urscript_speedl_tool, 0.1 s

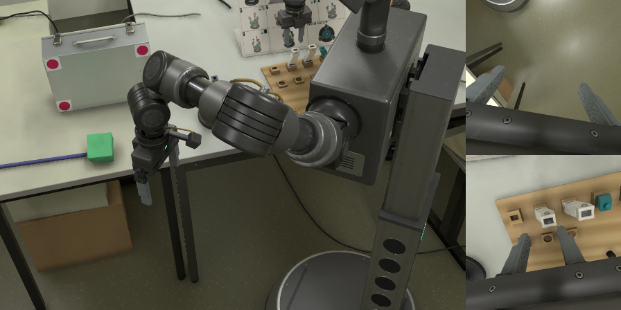R 175 1353 1896, 0 100 0, 95 0 31, 42. L -186 1010 922, 0 100 0, -42 0 -91, 110. Base. Camera 1494, -2 71 70, 100 3 0

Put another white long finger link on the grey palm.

speedl(in_tool([0.009, 0.013, 0.045, 0.00, 0.00, 0.00]), a=5) # right
rq_move(158) # right
speedl(in_tool([0.000, 0.000, 0.000, 0.00, 0.00, 0.00]), a=5) # left
rq_move(0) # left
set_base([0.000, 0.000, 0.00])
